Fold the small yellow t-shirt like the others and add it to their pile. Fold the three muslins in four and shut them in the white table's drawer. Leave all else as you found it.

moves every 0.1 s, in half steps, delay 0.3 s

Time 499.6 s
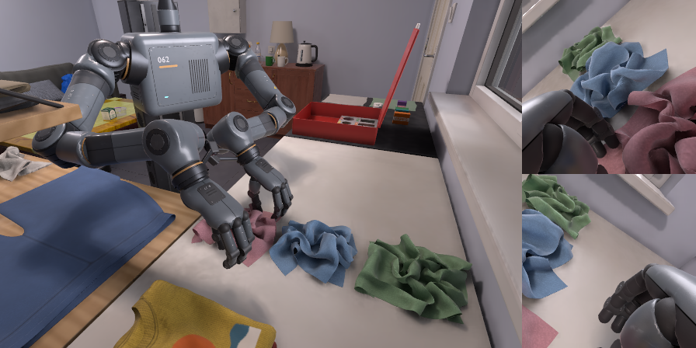C528 R491589345504600497577495436027t517525623i525569625m506569625r485569621e391561401 L511604393503600499413503550029t517476624i526431625m506430625r485430621e522567490

Lt501500500
hold
hold
hold
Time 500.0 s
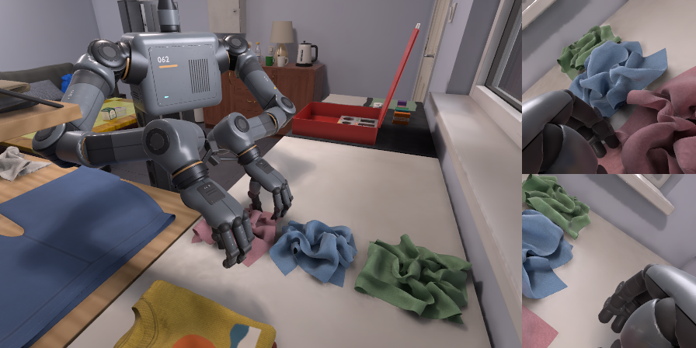C528 R491589345504600497577495436027t517525623i525569625m506569625r485569621e391561401 L511604393502600498413502550029t516476624i526431625m506430625r485430621e522567491

Lt501499500i500502500m500502500r500502500
Lt501495499i500503499m500501500r501507500
L501506502t501490498i500506499m500502499
Lt501488497i500506498m500502499
Lt501489498i500505499m500503499
L502504499t501486496i499507498m500505499r500501500
L500504500t501491498r500501500
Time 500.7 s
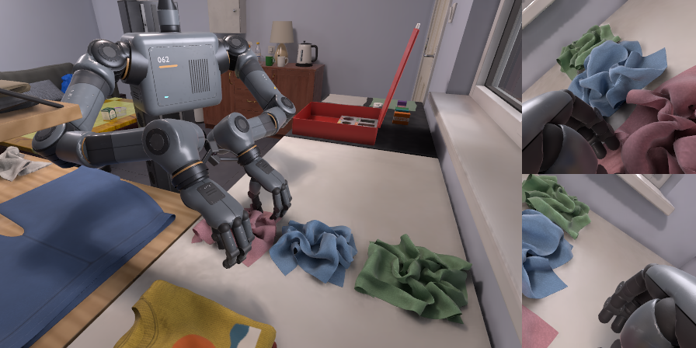C528 R491589345504600497577495436027t517525623i525569625m506569625r485569621e391561401 L511605393502600498413502550020t517470623i525435624m506432624r486436621e522568491

L500504500t500497499i500503499r500502500
L501504502t500504502i500500501m500501501r500503500
Lt499506502i500498501m500500501r500503500
L500506500t499506502
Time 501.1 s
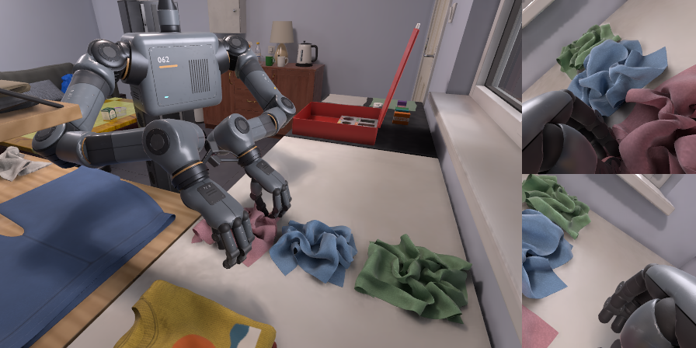C528 R491589345504600497577495436027t517525623i525569625m506569625r485569621e391561401 L511605393502600498413503550001t518457620i525442622m506437622r486438621e522568491

Lt499505501i500498501m500499501r500502500
Lt500505501i500498501
L498506501t500506502i500497502r500499500
Lt500507503i500496502m500499502r500495500
Lt499507503i500495502
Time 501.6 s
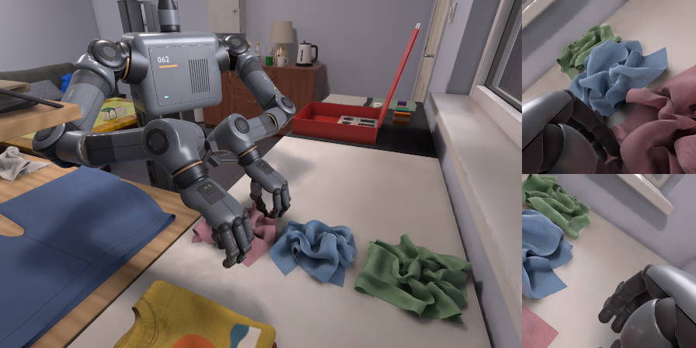C528 R491589345504600497577495436027t517525623i525569625m506569625r485569621e391561401 L511605393502600498413503550006t517462621i525441623m506438623r486441621e522568491

Lt499505502i500498501m500501501r500499500
L500508500t500499500i500502500r500505500
Lt500493498i499507498m500502499r501507500
Lt501487495i499509497m500504498
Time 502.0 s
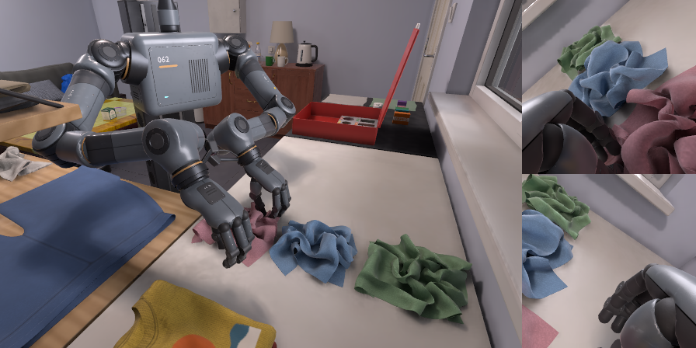C528 R491589345504600497577495436027t517525623i525569625m506569625r485569621e391561401 L511605393502600498413503550010t517465623i525438625m506438624r486437621e522568491

L501506502t502484495i499509497
Lt503481491i499511495m500505498
Lt503476488i499514494m500506498
Lt504474486i499516493m500507497r500501500
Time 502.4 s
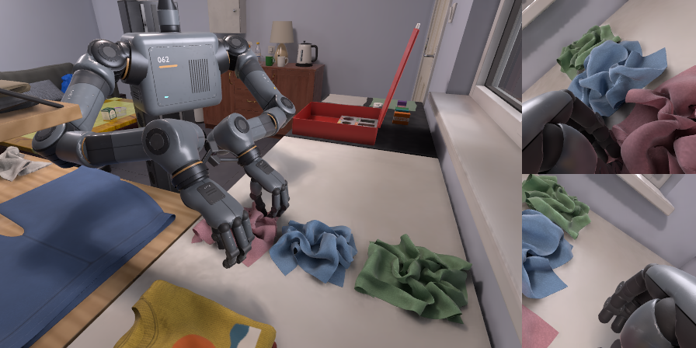C528 R491589345504600497577495436027t517525623i525569625m506569625r485569621e391561401 L511605393502600498413503550000t517459621i524444623m506441623r487444621e522568491

L501506502t505475487i499517493m500507498
Lr500501500
L501506502502498499500t505479489r500502500
Lt505482491i499515494
